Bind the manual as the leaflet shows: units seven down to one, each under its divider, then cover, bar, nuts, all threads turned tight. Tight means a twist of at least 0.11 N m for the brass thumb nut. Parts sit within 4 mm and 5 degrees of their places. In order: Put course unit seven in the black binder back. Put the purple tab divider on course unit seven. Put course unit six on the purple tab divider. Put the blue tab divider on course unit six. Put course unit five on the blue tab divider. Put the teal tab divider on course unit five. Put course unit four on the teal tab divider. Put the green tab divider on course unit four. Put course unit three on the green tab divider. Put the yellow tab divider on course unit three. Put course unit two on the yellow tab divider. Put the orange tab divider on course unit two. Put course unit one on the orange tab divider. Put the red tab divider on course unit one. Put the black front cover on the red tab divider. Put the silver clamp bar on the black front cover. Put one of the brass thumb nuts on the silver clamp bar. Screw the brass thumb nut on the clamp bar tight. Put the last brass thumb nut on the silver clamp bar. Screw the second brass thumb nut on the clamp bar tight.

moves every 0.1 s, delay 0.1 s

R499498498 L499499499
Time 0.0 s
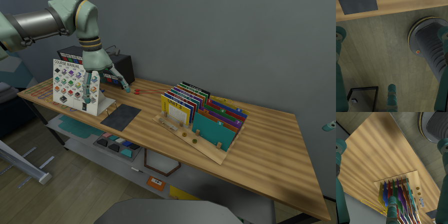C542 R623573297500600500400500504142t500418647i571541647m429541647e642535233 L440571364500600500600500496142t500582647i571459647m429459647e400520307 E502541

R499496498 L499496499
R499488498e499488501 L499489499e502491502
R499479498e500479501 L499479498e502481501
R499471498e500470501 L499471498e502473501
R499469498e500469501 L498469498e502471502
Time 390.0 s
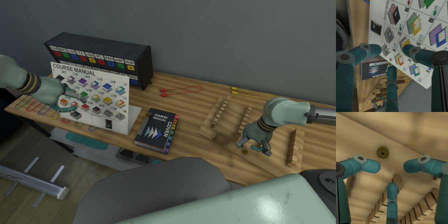C553 R588645315496600498421498561040t500472633i525514632m476514632e637555275 L408602344526589537455477586040t500528647i524486646m476486646e361555259 E487552

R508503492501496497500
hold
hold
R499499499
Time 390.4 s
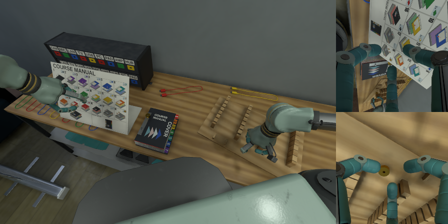C553 R591646312500600499418500557040t500472633i525514632m476514632e638554272 L408602344526589537455477586040t500528647i524486646m476486646e361555259 E487552

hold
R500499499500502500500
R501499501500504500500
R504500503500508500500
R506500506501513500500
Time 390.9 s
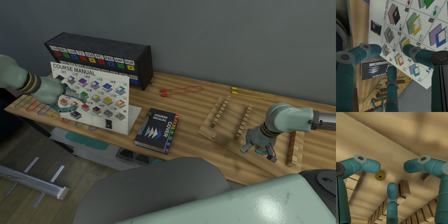C553 R591647312500600499419501558040t500472633i525514632m476514632e638554273 L408602344526589537455477586040t500528647i524486646m476486646e361555259 E487552

R508501509501518500500
R510501512501522500500
R511501513500524500500
R511501514500525500500
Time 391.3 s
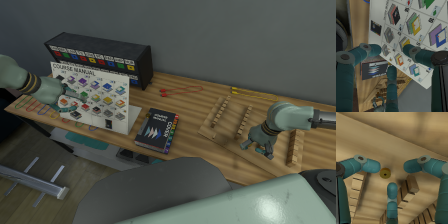C553 R593647314500600500428500569040t500472633i525514632m476514632e638554273 L408602344526589537455477586040t500528647i524486646m476486646e361555259 E487552

R510501513500525500500
R510501512501523500500
R509501510501519500500
R507500507501515499500
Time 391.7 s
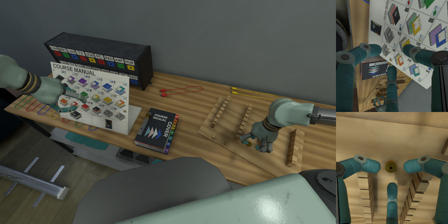C553 R596648319500600500452500587040t500472633i525514632m476514632e638554274 L408602344526589537455477586040t500528647i524486646m476486646e361555259 E487552

R504500505500510499500
R502499502
R501499500500502500500
hold
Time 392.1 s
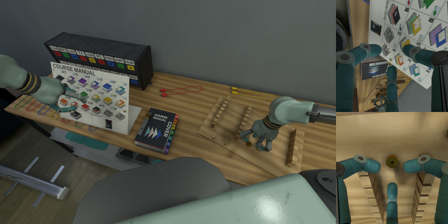C553 R598648322500600500464500593040t500472633i525514632m476514632e637555274 L408602344526589537455477586040t500528647i524486646m476486646e361555259 E487552

R500499499
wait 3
R499499499
R498499499
hold
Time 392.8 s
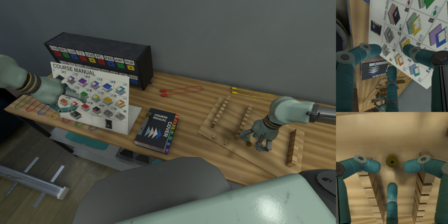C553 R598648322500600500464500593040t500472633i525514632m476514632e637555274 L408602344526589537455477586040t500528647i524486646m476486646e361555259 E487552

hold
hold
R499501499
R500505499
R500511498
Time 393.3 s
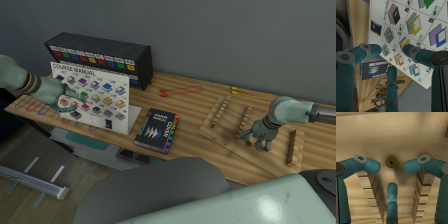C553 R598649322500600500464500593040t500472633i525514632m476514632e637555274 L408602344526589537455477586040t500528647i524486646m476486646e361555259 E487552

R501516498
R500519498500499500500
R501519499
R500516499
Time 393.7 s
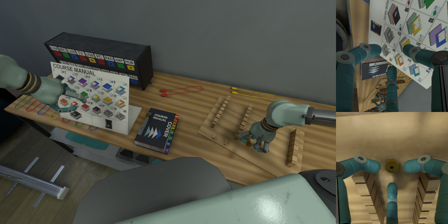C553 R598653322500600500464500593040t500472633i525514632m476514632e637557276 L408602344526589537455477586040t500528647i524486646m476486646e361555259 E487552

R500512499
hold
R500502499
hold
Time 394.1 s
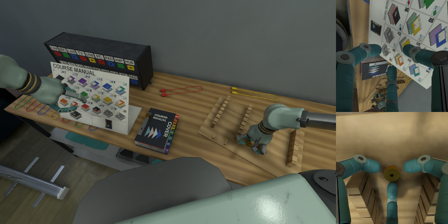C553 R598658321500600500464500593040t500472633i525514632m476514632e636559277 L408602344526589537455477586040t500528647i524486646m476486646e361555259 E487552

hold
R500499499
R500500499
R500501499
R500502499
R500503499
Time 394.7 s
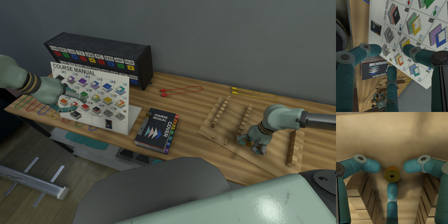C553 R598658322500600500463500593040t500472633i525514632m476514632e636559277 L408602344526589537455477586040t500528647i524486646m476486646e361555259 E487552

R500503498
R500498499
Ri499501501m499499501
hold
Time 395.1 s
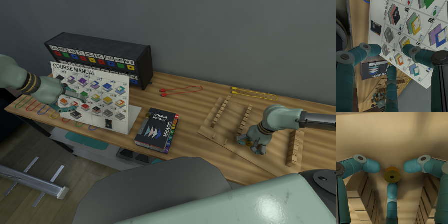C553 R599659322500600500463500593040t500472632i525514632m476515632e636560278 L408602344526589537455477586040t500528647i524486646m476486646e361555259 E487552

hold
hold
hold
Rt500505500i496497500m505498500
hold
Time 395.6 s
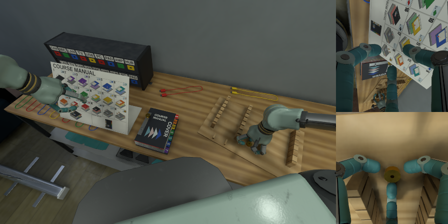C553 R598659322500600500463500593039t500472633i524514633m475514633e636559277 L408602344526589537455477586040t500528647i524486646m476486646e361555259 E487552

Ri496497500m505498500
R500498498t500503500i496497500m505497500
Rt500503500i496497500m504497500
Rt500503500i495497500m504497500
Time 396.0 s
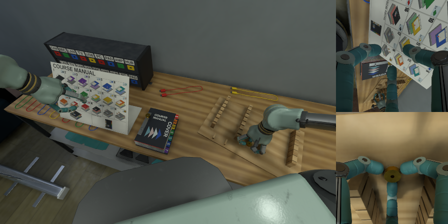C553 R598659321500600500463500593027t500478633i519511633m482511633e636559277 L408602344526589537455477586040t500528647i524486646m476486646e361555259 E487552

Rt500503500i495498500m505497500
R500499499t500504500i495498500m505498500
Rt500504500i500500499m500500499
Rt500502498i495498497m504498497
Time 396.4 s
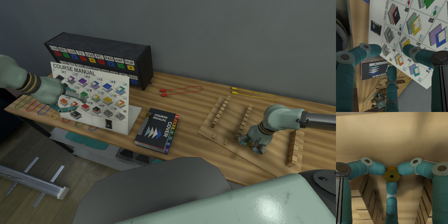C553 R598658321500600500463500593020t500481633i516509634m485508634e636559277 L408602344526589537455477586040t500528647i524486646m476486646e361555259 E487552

Rt500504496i491495493m509495493
Rt500506495i487493492m513493492
Rm512494493
Ri489494493
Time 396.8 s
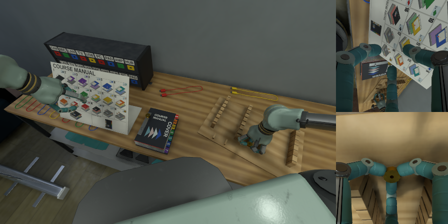C553 R598659321500600500463500593018t500482632i515508632m485507632e636559277 L408602344526589537455477586040t500528647i524486646m476486646e361555259 E487552

R499496499m511496494
R499492499
R499483500
R498474500
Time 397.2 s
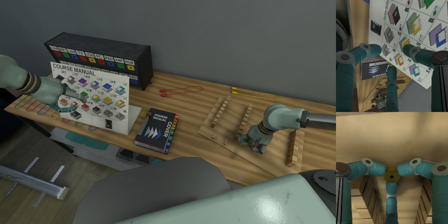C553 R598658321500600500464500593018t500482632i515508632m485507632e636559277 L408602344526589537455477586040t500528647i524486646m476486646e361555259 E487552

R492467504501497500500
R481463510501493501500
R468462518500487501500
R454463526500481500500
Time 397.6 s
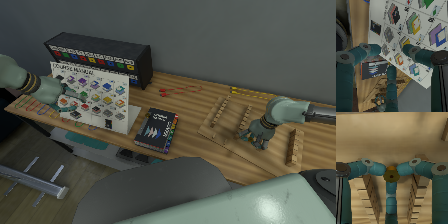C553 R595648323500600501460499592018t500482632i515508632m485507632e637556276 L408602344526589537455477586040t500528647i524486646m476486646e361555259 E487552

R443465531500476500500
R436468532500473500500
R432471531500471500500
R428474527500469500500
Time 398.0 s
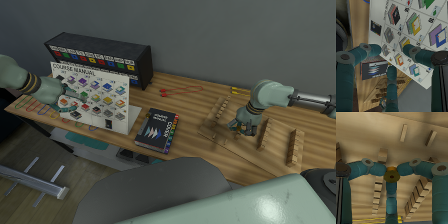C553 R578637333499600500438499578018t500482632i515508632m485507632e632561286 L408602344526589537455477586040t500528647i524486646m476486646e361555259 E487552

R426476524500467500500
R425479521500466500500
R425481518500466500500
R425484515501465500500
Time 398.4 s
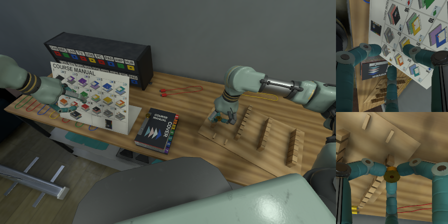C553 R555630341499600500414500552018t500482632i515508632m485507632e619567304 L408602343526589537455477586040t500528647i524486646m476486646e361555258 E487552

R425486513501465500500
R426488510501465500500
R427490508500466500500
R427492506500466500500
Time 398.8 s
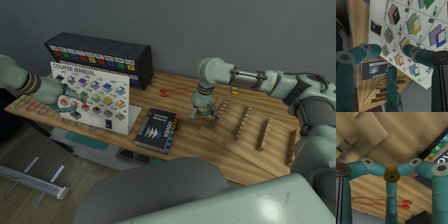C553 R534627345500600500402500520018t500482632i515508632m485507632e600570320 L408602343526589537455477586040t500528647i524486646m476486646e361554258 E487552

R428495503500466500500
R428498500501465501500
R429500497500465501500
R430502495501465501500
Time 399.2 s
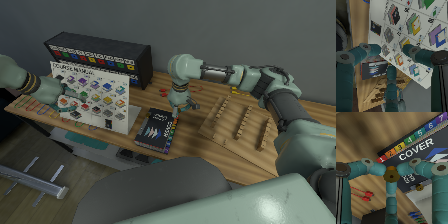C553 R508625347500600500403500478018t500482632i515508632m485507632e579571330 L408602343526589537455477586040t500528647i524486646m476486646e361554258 E487552

R431505492501466500500e430516507
R433509487501466500500e431520501
R435514482500467500500m511497493
R440519477500468501500
